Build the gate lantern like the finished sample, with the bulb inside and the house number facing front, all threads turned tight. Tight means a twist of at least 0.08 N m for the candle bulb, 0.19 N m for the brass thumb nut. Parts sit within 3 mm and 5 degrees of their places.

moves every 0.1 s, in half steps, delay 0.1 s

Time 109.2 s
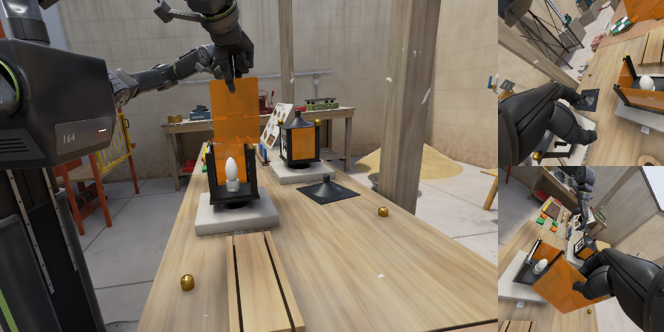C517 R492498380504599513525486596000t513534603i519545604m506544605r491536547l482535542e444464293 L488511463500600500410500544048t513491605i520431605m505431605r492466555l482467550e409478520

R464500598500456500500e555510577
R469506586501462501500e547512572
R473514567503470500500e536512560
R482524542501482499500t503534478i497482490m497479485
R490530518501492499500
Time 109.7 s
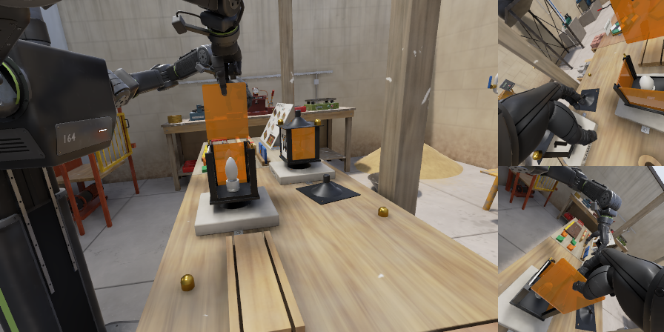C517 R485499402499599513492487599000t513534603i519545605m506544605r491536547l482535542e455466309 L488511463500600500410500544048t513491605i520431605m505431605r492466555l482467550e409478520

R494522503
R497510497
hold
hold
hold
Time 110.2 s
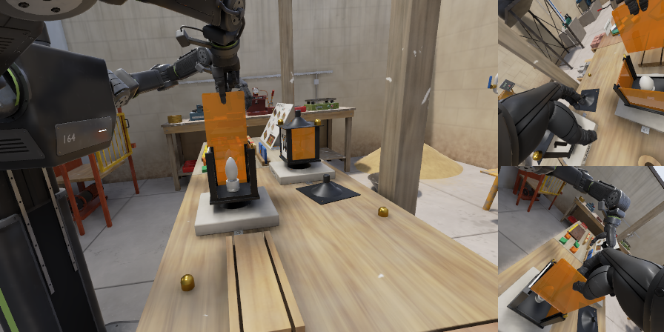C517 R483503406498599514487486598000t512534603i519545604m506544605r491536547l482535542e456468311 L488511463500600500410500544048t513491605i520431605m505431605r492466555l482467550e409478520

hold
hold
R497500494
hold
hold
hold
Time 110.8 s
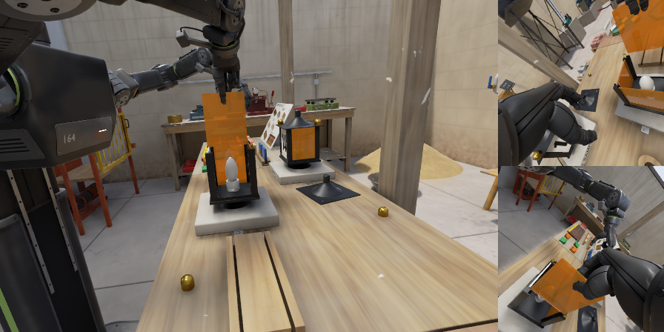C517 R483504405499599514487486598000t512534603i519545604m506544605r491536547l482535542e456468311 L488511463500600500410500544048t513491605i520431605m505431605r492466555l482467550e409478520

hold
R500500497500498500500
R501504496503496500500
R503506494
R504508493504498501500
R501508496503498500500
R500510497
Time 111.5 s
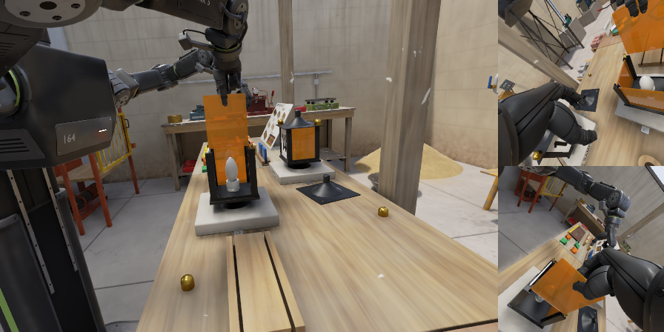C517 R484505405498599515485485598000t512534603i519545605m506544605r491536547l482535542e457470310 L488511463500600500410500544048t513491605i520431605m505431605r492466555l482467550e409478520

R499510499i496483491m497478484
R497512497
R497512497
R497512497t502534478i495484492
R497512497
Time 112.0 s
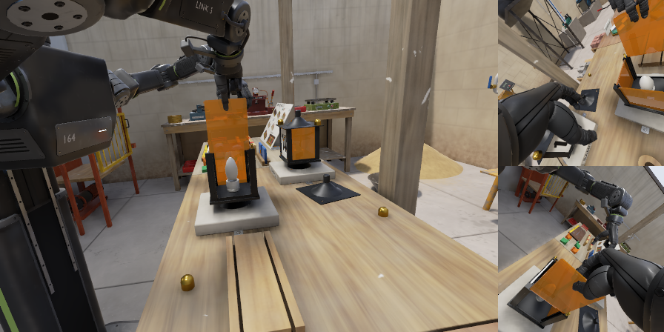C517 R485508405498599516484484597000t512534603i521544604m506544605r491536547l482535542e457472310 L488511463500600500410500544048t513491605i520431605m505431605r492466555l482467550e409478520

R497512497
R497512497
hold
hold
hold
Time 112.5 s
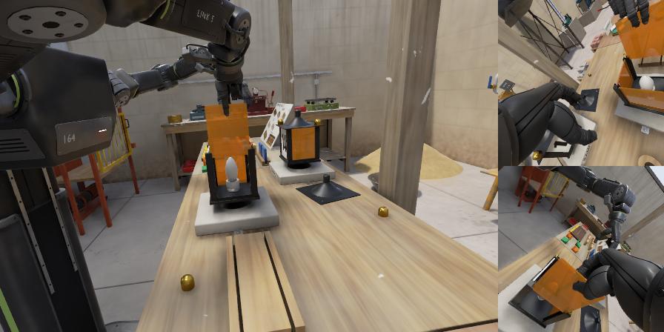C517 R485511405498599516484484597000t512534603i521545605m505544605r491536547l482535542e457473310 L488511463500600500410500544048t513491605i520431605m505431605r492466555l482467550e409478520

R497520500
R497544500e506518503
R499570499e507530502
R497584497e506538497
R497592497e507548499
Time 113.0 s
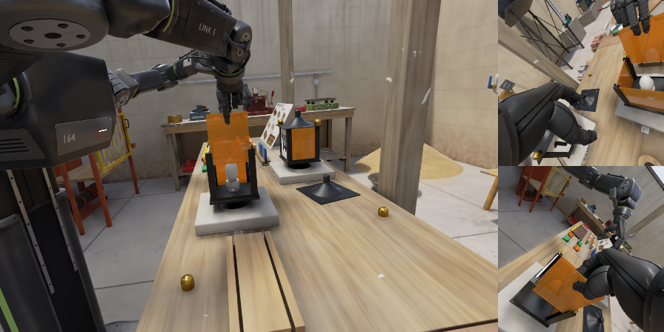C517 R485518405498599516484484597000t512534603i521545605m505544605r491536547l482535542e458476310 L488511463500600500410500544048t513491605i520431605m505431605r492466555l482467550e409478520

R497592497e507548502
R497580497e506542503
R497566497t503533479i495483491e504532504
R499546496
R499530496
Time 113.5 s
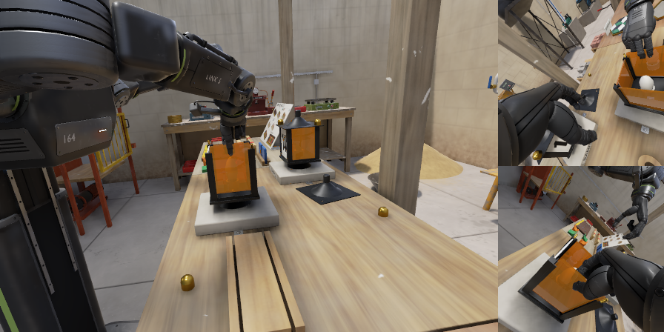C517 R484537405498599516484484597000t512534603i520545605m505544605r491536547l482535542e459486310 L488511463500600500410500544048t513491605i520431605m505431605r492466555l482467550e409478520

hold
R499504496
hold
hold
R500498497
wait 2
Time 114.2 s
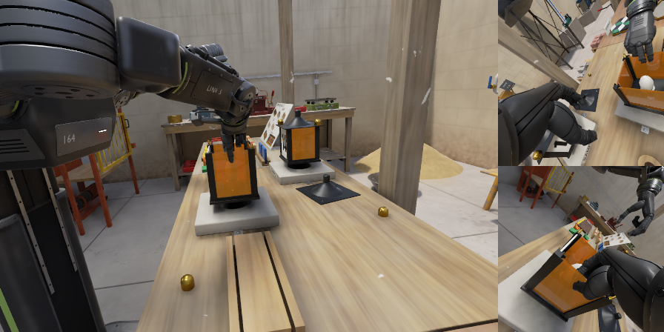C517 R484540405498599516484484597000t513534603i520545605m505544605r491536547l482535542e459487310 L488511463500600500410500544048t513491605i520431605m505431605r492466555l482467550e409478520

hold
R499498499i495482490
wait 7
Rt501528485i496485493m498482488
R497502497t500511496i498494498m499492496
R499504496t500499500i500501500m500501500
Ri501501500
Rt500499500i501502500m500502500
Rt500498500i500502500
Rt500495500i500505499m500505499r500500501l500500501
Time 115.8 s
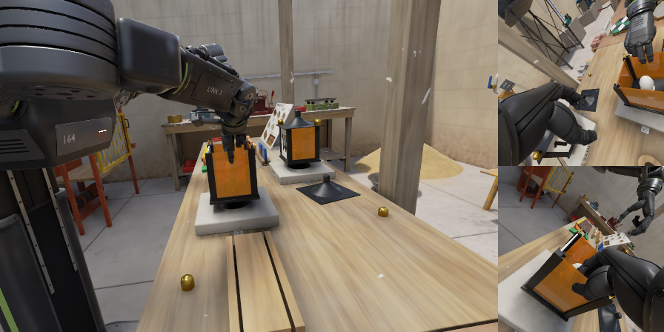C517 R485541405498599516484484597002t513532604i521547605m505547606r491536547l482535542e459488310 L488511463500600500410500544048t513491605i520431605m505431605r492466555l482467550e409478520

Rt500494500i500506499m500507499r500499504l500499503
Ri500504500r500499503l501498503
Rt500498501m500502501r500498505l500499503
Rt500499501r500500503
Rm500499500r500501503l500500501
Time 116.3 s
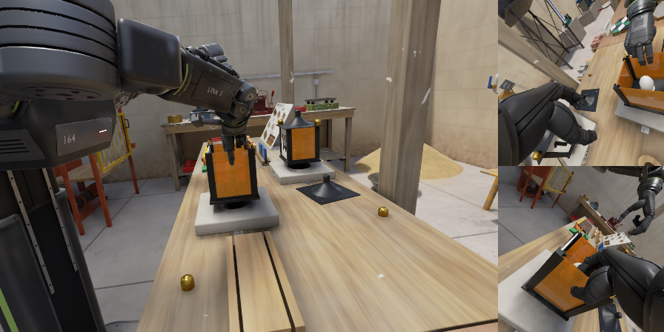C517 R485541405498599516484484597014t512526604i521553605m505554605r491535551l482533546e459488310 L488511463500600500410500544048t513491605i520431605m505431605r492466555l482467550e409478520

Rr500500502l500500501 L500500497t500497500i500502500m500502500
L514508495500496500500i500501500m500501500
R499496499t500498500i499502500m500502500l500500501 L531518492500490500500t500490499i499505500m500504499r500500499l500500499
R499480499t500493500i499507500m500508500r500500501l501500501 L557534487500482500500t500497500i500504500m500504500r500500501l500500499
R499460499t500487500i500513500m500513500r500500501l501500501 L578548480500476500500t500494500i500504500m500504500r500500499
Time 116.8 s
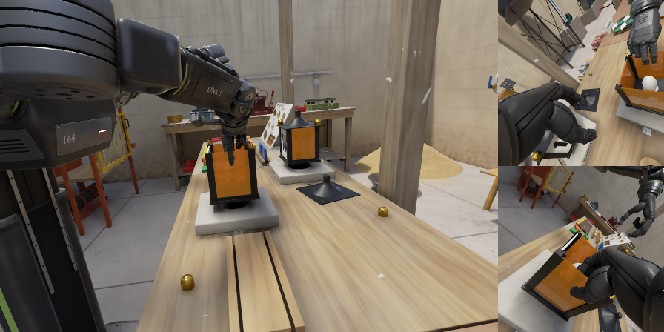C517 R484541405498599516484484597014t512526605i520553605m505553605r492534554l481533547e459488310 L489512463500600500410500543044t513489605i520432605m505432605r492466555l482467550e411477519

R497430497t500485500i500515500m500515500l500500501 L592556478500472497500t500502500i500501500m500501500r500500501l500500501
R497406494500502500500r500499501l500500501e492452494 L599558476500470497500l500500501e591478451
R492396477499510501500l500500501e482440478 L599560476500470497500e596484441
R487402457499520501500e467434460 L601560475500470497500e596490435
R481424437496530501500l500500501 L601560475500470497500e595500428
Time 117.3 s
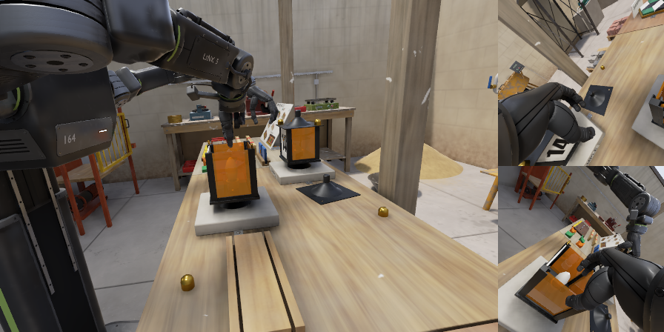C517 R485528404498599516485484598046t512510605i520569605m505569605r492534555l482533549e458479308 L508524459499600500403499525037t513485604i520436605m505435605r492466556l482467550e429472510

R479444426494538503500 L601560475500470497500
R477458422493542504500 L602560476500470497500
R477462419493542504500 L602562476500470497500
R477462419493542504500 L602562476501468496500
R476462420491542503500 L602562476501468496500
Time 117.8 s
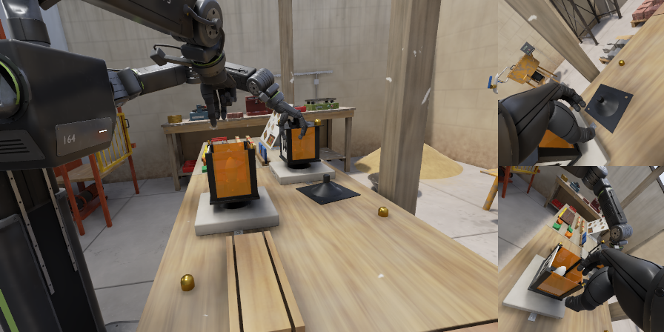C517 R480512388500599512515488598048t512509605i520570605m505570605r492533556l482533550e445467294 L534539454499600500400499500038t513486604i520436605m505435605r492466556l482467550e449475493

R477462422491542503500e429470449 L598564478500470497500e570562382
R477462422491540503500e429476455 L591566479500474497500
R479462420491540503500 L568570484500480497500
R477462422493542504500 L543572489501486496500
R479462423493542504500 L521566496
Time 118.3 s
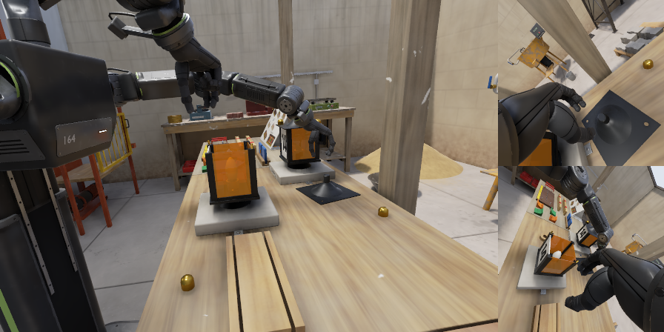C517 R476505372501600507543493590048t512509605i520570605m505570605r492533556l482533550e428461282 L554552449499600500402499480038t513486604i520436605m505435605r492466556l482467550e463489469

R479464429491538503500 L507554499
R483470442491530503500 L501534501501498499500
R487478457494522503500
R493488476496514501500
R496494490
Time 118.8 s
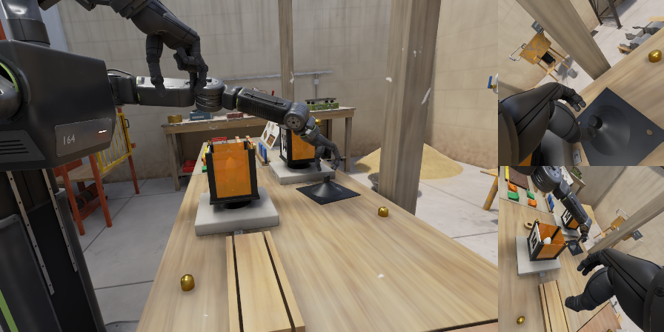C517 R472497355500600501568499573048t512509605i520570605m505570605r492533556l482533550e416463274 L558565448500600500403500476038t513486604i520436605m505435605r492466556l482467550e465499460

hold
hold
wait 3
R499500504
L496496501
hold
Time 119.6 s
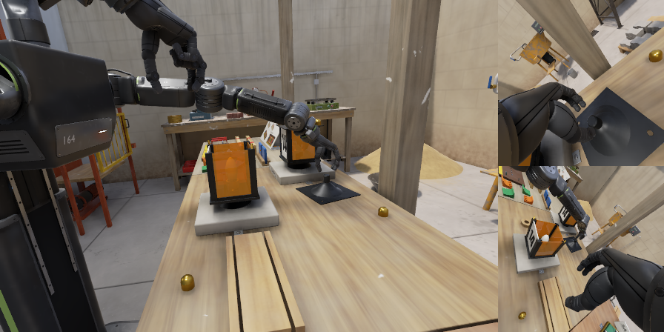C517 R472496353500600500570500571048t512509605i520570605m505570605r492533556l482533550e415463274 L558565448500600501403500475038t513486604i520436605m505435605r492466556l482467550e465499460

R497498503
hold
hold
L494516500499500499500
L494534500
L496544501
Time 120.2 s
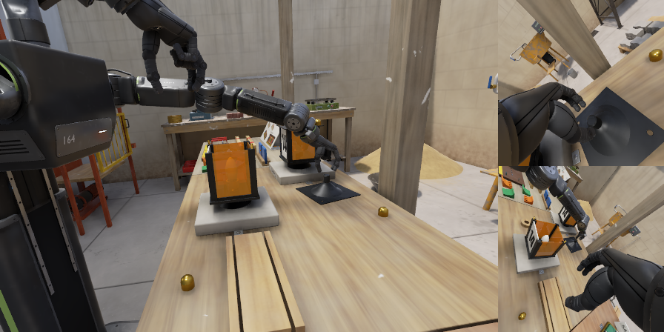C517 R472496354500600500570500571048t512509605i520570605m505570605r492533556l482533550e416463274 L558565448500600500403500475038t513486604i520436605m505435605r492466556l482467550e465500460

L496542501
L496528501
hold
hold
Lt500498500i500503500m500502500
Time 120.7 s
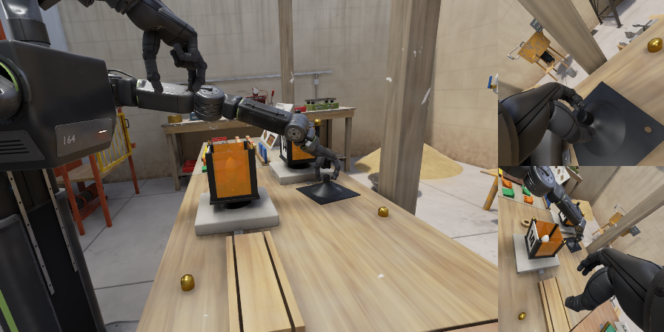C517 R472496354500600500570500571048t512509605i520570605m505570605r492533556l482533550e416463274 L558573448500600500403500475038t513486604i520436605m505435605r492466556l482467550e464506456

Lt500495500i500505500m500504500
Li500505500
Lt500496500i500505500m500504500
Lt500497500i500505500m500504500
L494498500t500497500i500505500m500504500
Lt500497500i500505500m500504500
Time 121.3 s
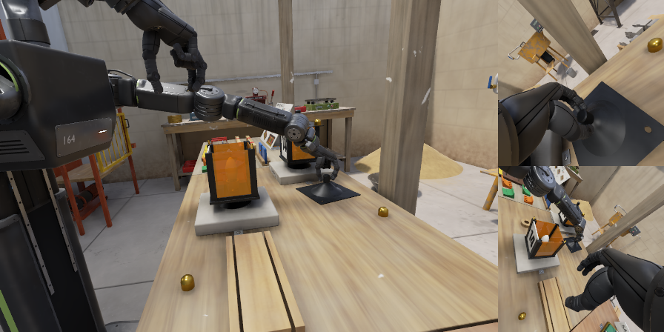C517 R472496354500600500570500571048t512509605i520570605m505570605r492533556l482533550e416463274 L558573448500600500403500475028t513481604i520442605m505440605r492466556l482467550e464506456

Lt500496500i500505500m500504500
L496498501t500496500i500505500m500504500
Lt500496500i500501499m500504500
Lt500501500i500500499m500504500
Lm500504501
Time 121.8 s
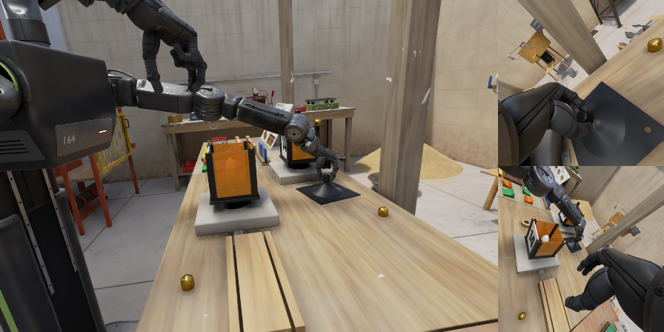C517 R472496354500600500570500571048t512509605i520570605m505570605r492533556l482533550e416463274 L558573448501600500403501475018t513477604i520447606m505446605r492466556l482467550e464506456

Lt500496499i499502500m500501500
Lt501489498i499505499m500503498r500500498l500500498
Lt501487497i499507499m500504497l501500498
Li499506498r500500497
Lt501488497i499507498m499505498l501499498
Lr500500498l501500498
Li499507498r500500498
Lt501488497m500505498r500500498l500500498
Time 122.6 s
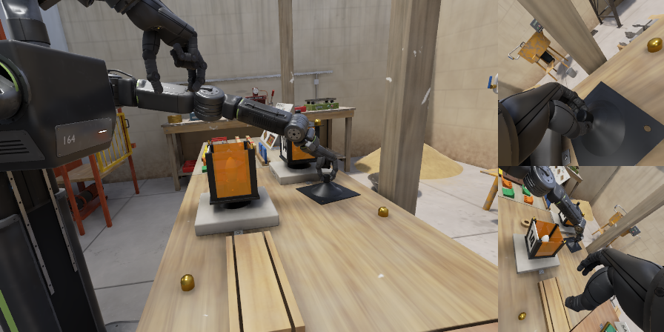C517 R472496354500600500570500571048t512509605i520570605m505570605r492533556l482533550e416463274 L558573448500600500403500475015t513476604i520448605m505448605r492466553l483467547e464506456

Lt501487496r500500498l500500498
Li499508498m500506498r500500498
L496494501r500500498l500500498
L496478501t501487496r500499498
L496454501t501486496i498508497l500499499
L496422501t502485495i498509497m500507497l500499499e502440531
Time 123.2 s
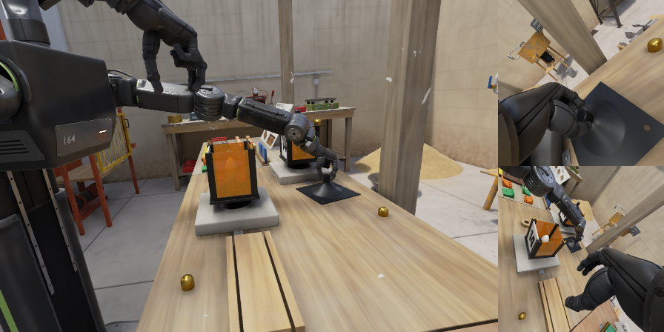C517 R472496354500600500570500571048t512509605i520570605m505570605r492533556l482533550e416463274 L558573448500600500403500475015t512475604i521448606m505448605r492466549l482467544e464505457

L494394500r499499499
L493374501t502484495l500499499
L494364500499500501500
L496360501
L496360501r500499499
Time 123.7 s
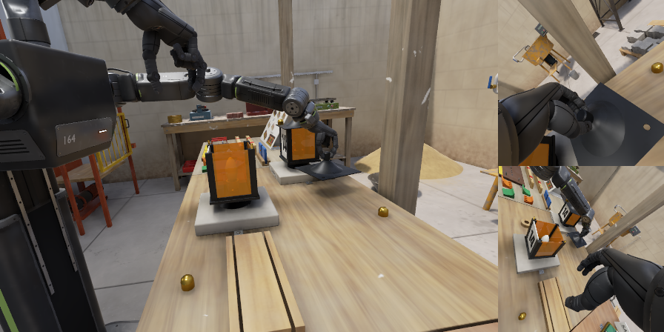C517 R472496354500600500570500571048t512509605i520570605m505570605r492533556l482533550e416463274 L558554449501600500403501475015t513475604i520448606m505448605r491465548l482466543e464490465

L494360500e494436500
L492364500500504500500e492436497
L477370494500514500500e484436512
L461384488500524500500e474442533
L444418482500534500500e468454553
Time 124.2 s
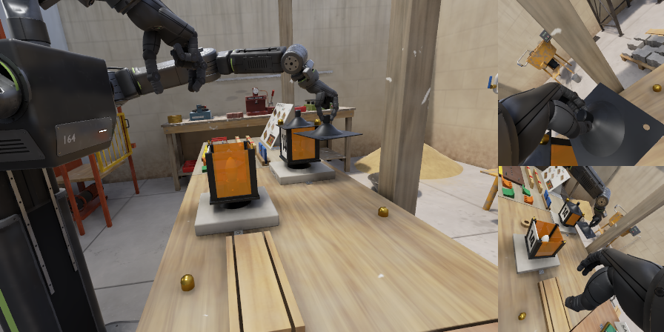C517 R472496354500600500570500571048t512509605i520570605m505570605r492533556l482533550e416463274 L557521448500600500402500478015t513475604i520448606m505448605r491464547l482465543e462474468

L434452478500542500500e465472564
L430480476500546500500e466486566
L428492475499548501500e468496562
L430498473499548501500e469502555
L428500472499546501500e469504549
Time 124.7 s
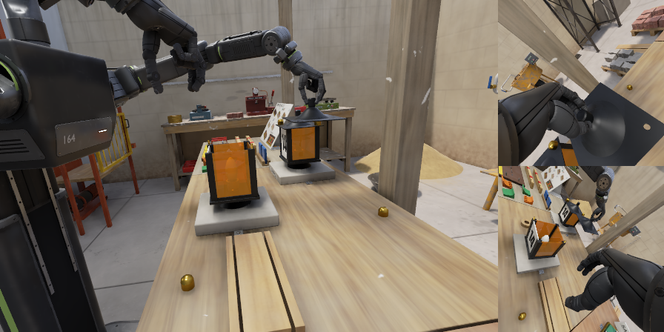C517 R472496354500600500570500571048t512509605i520570605m505570605r492533556l482533550e416463274 L545510444501600500400501505015t513475604i520448606m505448605r491464547l482465543e454467482

L428498472499546501500
L427498473499546501500i498510496
L428498475499548501500
L428498475499548501500
L430498473499548501500
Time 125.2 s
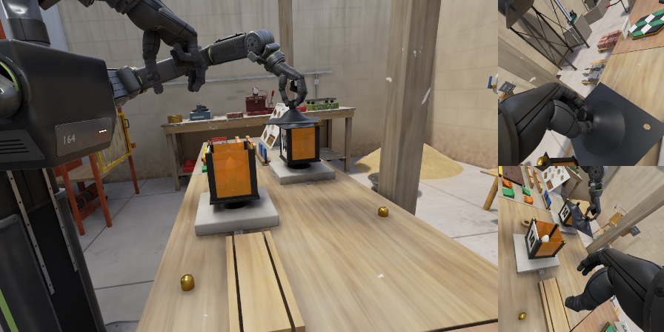C517 R472496354500600500570500571048t512509605i520570605m505570605r492533556l482533550e416463274 L528510437500600500410500543015t513475604i520448605m505448605r491464547l482465543e447469493

L430498473500546500500
L430500473500546500500
L430498473499548501500e485512520
L430498473499548501500e487508515
L428498472499548501500
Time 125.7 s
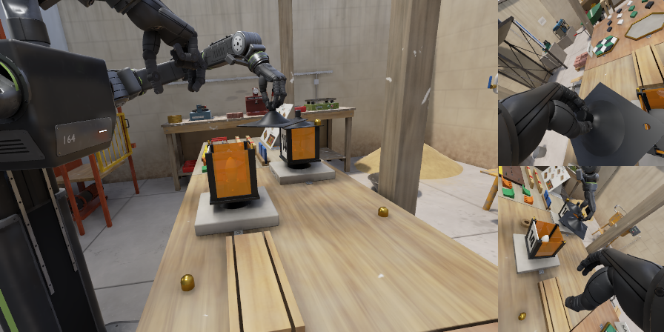C517 R472496354500600500570500571048t512509605i520570605m505570605r492533556l482533550e416463274 L513510432500600500431500572015t513475604i520448605m505448605r491464547l482465543e442472499

L430498473499546501500m500506498
L430498473499546501500
L430498473499546501500
L428500472499548501500
L428500472500548500500
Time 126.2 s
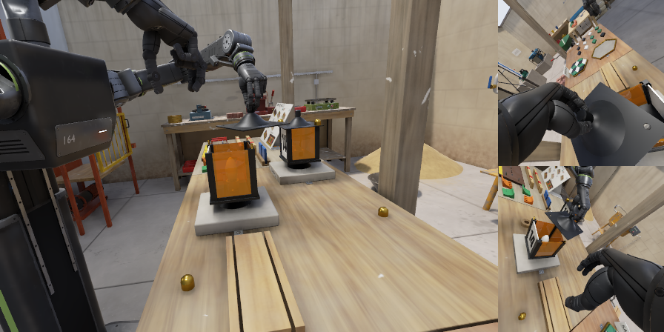C517 R472496354500600500570500571048t512509605i520570605m505570605r492533556l482533550e416463274 L498510426500600499461501592015t513475604i520448605m505448605r491464547l482465543e440474502

L430500473500546500500e503508500
L438506476499540501500e504508499
L451516481499532501500e506508497
L468528487499520501500e506512497
L483532494499510501500e504514499
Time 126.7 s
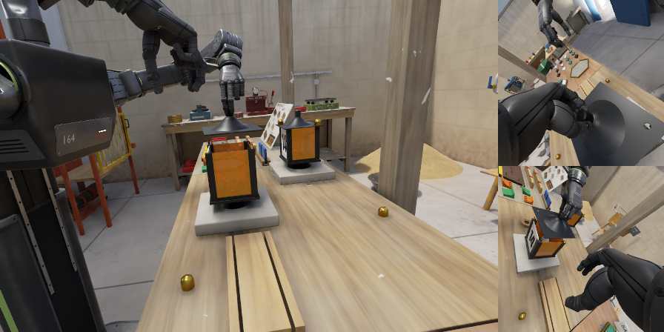C517 R472496354500600500570500571048t512509605i520570605m505570605r492533556l482533550e416463274 L485510421500600499491501600015t513475604i520448605m505448606r491464547l482465543e440476503

L493524498
L496510501500502500500
hold
L497498500
hold
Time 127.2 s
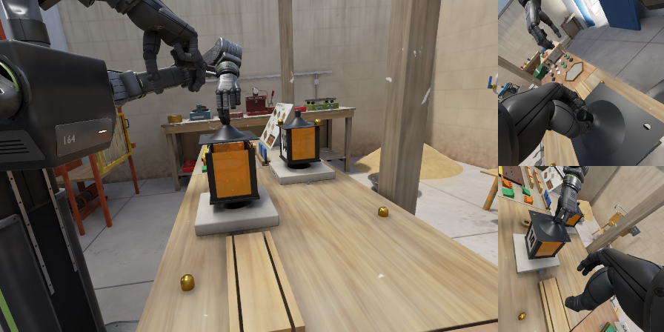C517 R472496354500600500570500571048t512509605i520570605m505570605r492533556l482533550e416463274 L482516420500600499498501600015t513475604i520448605m505448606r491464547l482465543e440478503

hold
hold
hold
L499498499
hold
hold
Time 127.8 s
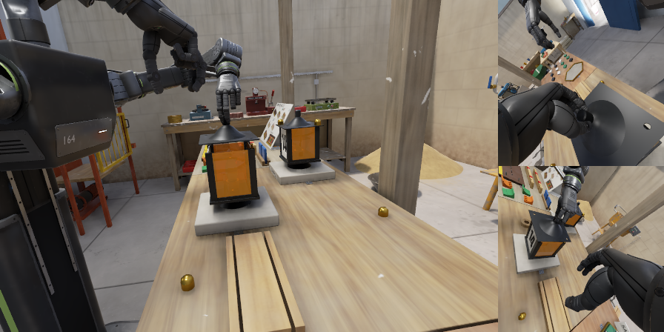C517 R472496354500600500570500571048t512509605i520570605m505570605r492533556l482533550e416463274 L482516419500600499498501600015t513475604i520448605m505448606r491464547l482465543e440478503

hold
hold
L497498500500502500500
hold
L499500501499504499500
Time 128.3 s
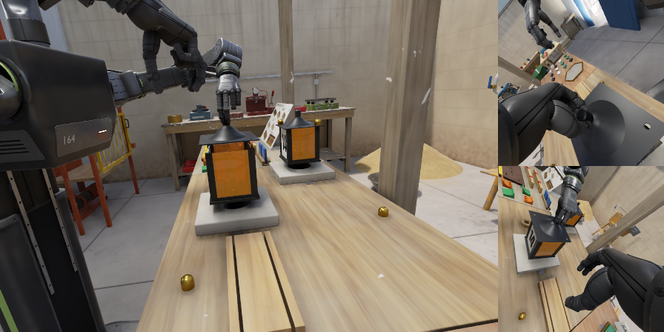C517 R472496354500600500570500571048t512509605i520570605m505570605r492533556l482533550e416463274 L482516419500600499498501600015t513475604i520448605m505448606r491464547l482465543e441478503

L499502501500504497500
L499502501500506497500
L497504500
L497506500
L497508500
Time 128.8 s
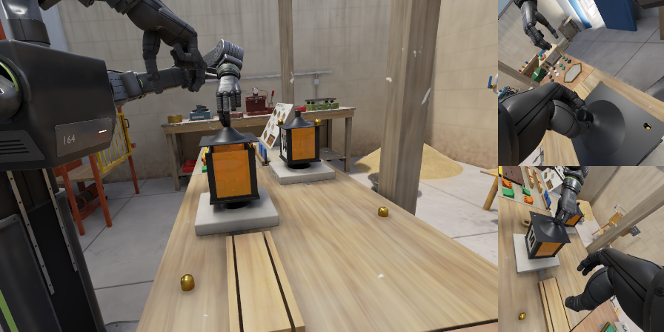C517 R472496354500600500570500571048t512509605i520570605m505570605r492533556l482533550e416463274 L482517419501600499502501600015t513475604i520448605m505448606r491464547l482465543e441479503

L497510500
L497510500
L497510500
L497510500
L497510500
